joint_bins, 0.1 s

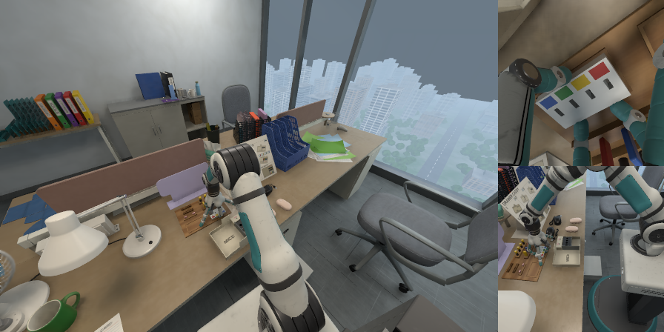R joints 2 40 97 0 43 -6, 624 -18 778, 0 0 -100, 100 6 0, 57, tips 0 -28 148, 108 -35 133, 23 33 148, -24 33 147, -113 -37 129. Torso joints 589. Base. Camera 18 141 1550, 68 -42 -60, -52 -85 0

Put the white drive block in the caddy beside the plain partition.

128 123 129 128 132 128 68 128 124 129 125 129 131 131 134 128 124 134 129 128 128 128 128 128 128 128
